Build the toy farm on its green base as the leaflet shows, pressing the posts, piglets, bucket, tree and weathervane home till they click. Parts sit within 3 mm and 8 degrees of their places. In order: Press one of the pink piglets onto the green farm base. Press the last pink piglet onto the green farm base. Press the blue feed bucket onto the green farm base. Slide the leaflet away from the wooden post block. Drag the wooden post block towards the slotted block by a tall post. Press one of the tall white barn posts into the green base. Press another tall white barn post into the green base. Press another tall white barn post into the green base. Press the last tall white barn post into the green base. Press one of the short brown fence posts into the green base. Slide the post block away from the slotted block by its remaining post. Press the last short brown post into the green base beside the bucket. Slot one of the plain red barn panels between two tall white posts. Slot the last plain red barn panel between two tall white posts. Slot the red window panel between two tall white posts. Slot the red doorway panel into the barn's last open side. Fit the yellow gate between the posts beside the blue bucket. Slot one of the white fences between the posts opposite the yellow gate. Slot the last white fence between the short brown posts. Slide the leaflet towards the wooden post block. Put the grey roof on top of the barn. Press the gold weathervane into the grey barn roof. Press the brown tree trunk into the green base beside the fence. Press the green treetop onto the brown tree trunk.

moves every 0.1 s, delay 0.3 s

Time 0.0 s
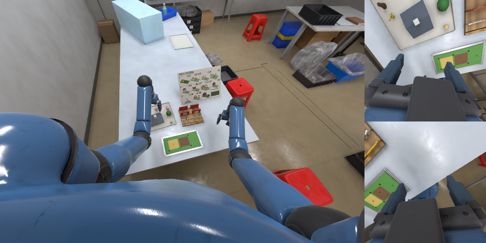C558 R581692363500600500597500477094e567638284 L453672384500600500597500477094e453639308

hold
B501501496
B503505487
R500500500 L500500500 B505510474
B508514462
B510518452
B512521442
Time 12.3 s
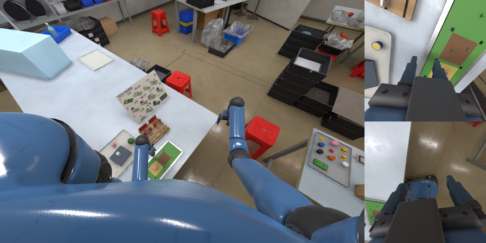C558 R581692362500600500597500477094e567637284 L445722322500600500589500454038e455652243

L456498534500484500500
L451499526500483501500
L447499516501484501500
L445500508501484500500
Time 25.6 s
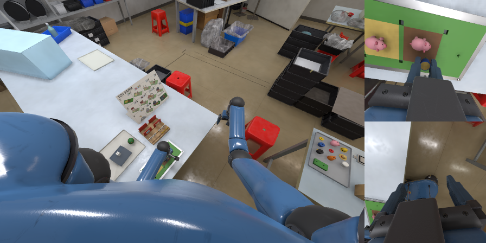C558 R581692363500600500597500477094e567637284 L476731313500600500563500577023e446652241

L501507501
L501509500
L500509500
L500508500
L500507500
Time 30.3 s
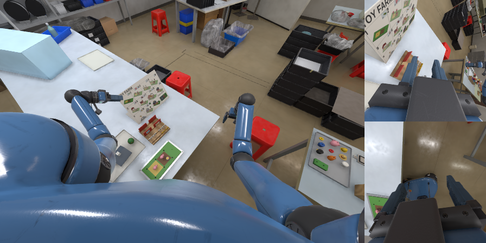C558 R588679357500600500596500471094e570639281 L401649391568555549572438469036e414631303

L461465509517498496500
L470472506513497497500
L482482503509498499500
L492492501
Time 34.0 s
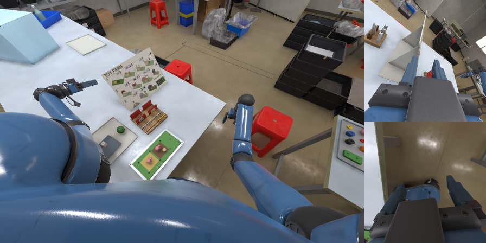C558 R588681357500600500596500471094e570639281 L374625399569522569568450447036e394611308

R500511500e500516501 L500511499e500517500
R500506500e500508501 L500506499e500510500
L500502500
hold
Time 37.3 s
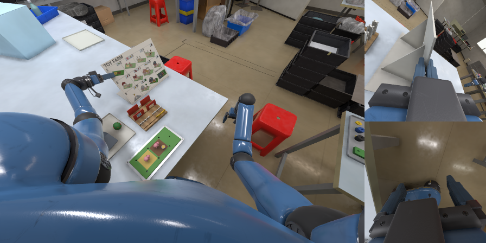C558 R588679357500600500596500471094e570639281 L395628421569521569568450447007e405611318

L530499521500493500500
L531499519500492500500
L532499516500490500500
L533499514500488500500
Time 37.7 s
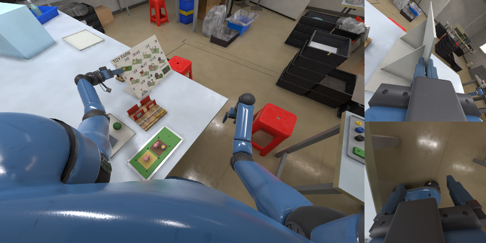C558 R588679357500600500596500471094e570639281 L406627432565521573571450451007e412613322

L533499511500487500500
L533499510500486500500
L533499508500486500500
L533499507500486500500
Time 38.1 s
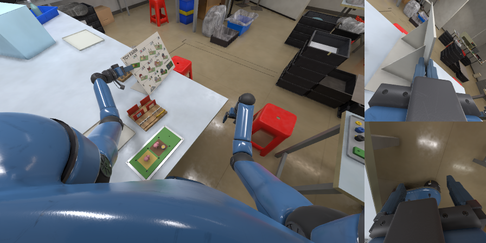C558 R588679357500600500596500471094e570639281 L421627440552521582578450463007e424623319

L527499505500487500500
L520499503500490499500
L510499502500495499500
hold
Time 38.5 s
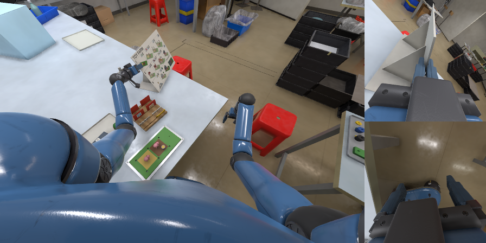C558 R588679357500600500596500471094e570639281 L436627444533521592585450481008e437632315

hold
hold
hold
L506499500500496500500
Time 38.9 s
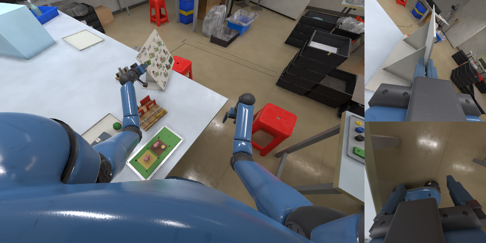C558 R588679357500600500596500471094e569639281 L441627445525521594586450489008e442634313

L513499502500492500500
L521500504500489499500
L527499505500486499500
L529499505500484500500
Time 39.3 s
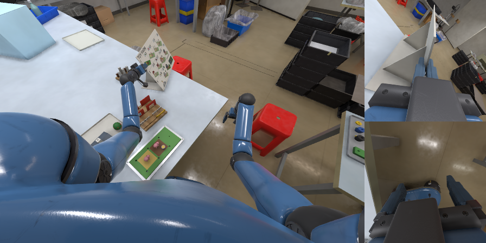C558 R588679357500600500596500471094e570639281 L442627445523522595586450490008e443635313

L529499506499483500500
L528499507499483499500
L527500507499483499500
L526500508499483499500
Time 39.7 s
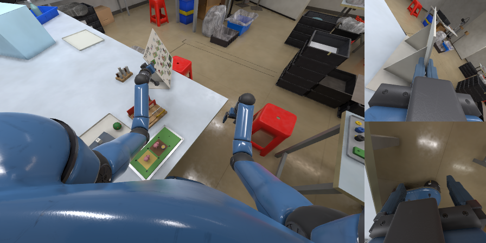C558 R588679357500600500596500471094e569639281 L453627447504521598586450508008e452636312

L525501509499483499500
L523501509500485499500
L519500508500487499500
L514500507499489499500
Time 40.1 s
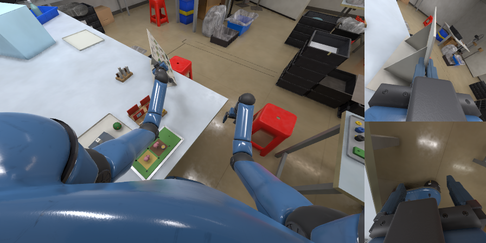C558 R588679357500600500596500471094e569639281 L466627450478521595581450530008e464631317

L510500505499492499500
L506500502500496499500
hold
hold
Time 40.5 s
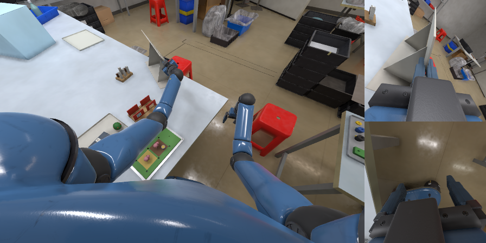C558 R588679357500600500596500471094e569639281 L474628454459521589574450546008e474620326

L499500500500500499529
hold
hold
hold
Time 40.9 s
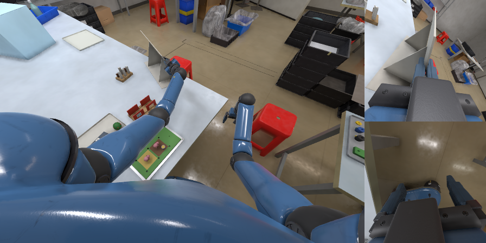C558 R588679357500600500596500471094e570639281 L476628455456521587572450548008e476617328

L500499499
hold
R500499500501500500500 L501499498
R500495501506500499500 L504498493
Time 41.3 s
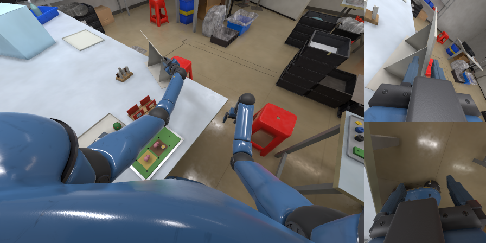C558 R588679357500600500596500471094e570639281 L476628455456521587572450548037e476617328

R501490503513500497500 L508496485
R502482506524500494500 L511494478
R502472507531500493460 L512494474498500500500
R501459504524500495460 L512502474490500495500
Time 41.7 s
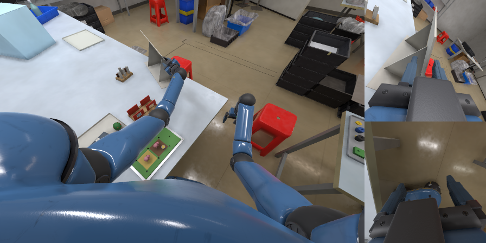C558 R588678357501600504596500471094e569640279 L477627453457521587572449548037e476618326

R500450503514500497460 L511511475481500489500
R500446503 L515520471474501485500
R500447502501500499460 L520526464470502482500
R500458500500500500460 L524528458468502481500
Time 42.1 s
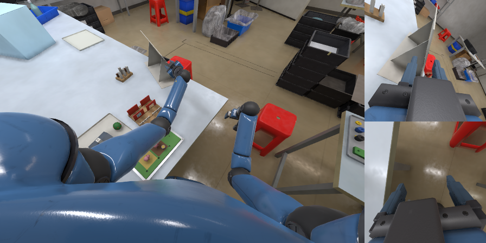C558 R588666360509591540596503472094e566647267 L482627443457529586570451551037e478625320

R500473499 L526528452469502482500
R500487500 L527527449471501483500
L527527449472501484500
R500500500 L526525450474501485500
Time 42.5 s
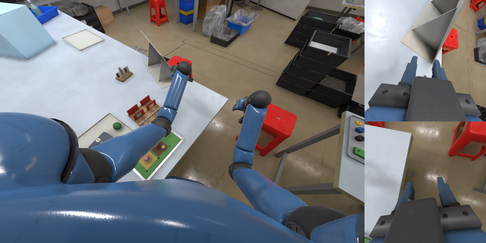C558 R588644360511589545596503472054e568643274 L490637427472571565560460569037e478625320

L524521453476501486500
L519515463482501490500
L512509475488501493500
L506504488493500496500
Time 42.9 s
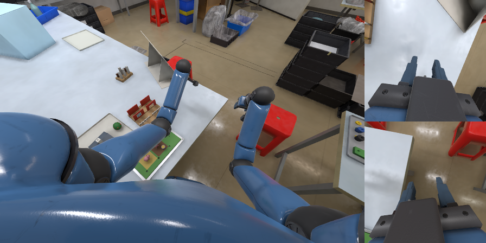C558 R588641360510589545596503472042e568642276 L502649405493595531555478581037e478626319

hold
hold
hold
hold
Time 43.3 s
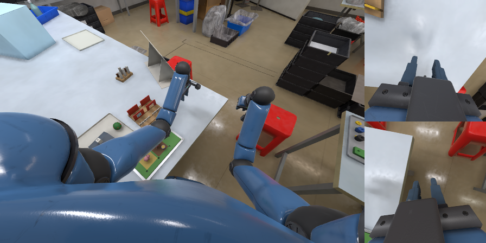C558 R588641360510589545596503472026e568642276 L507653393505599512554488583037e477627318

B500499502
B500497507
B500496512
B500494517
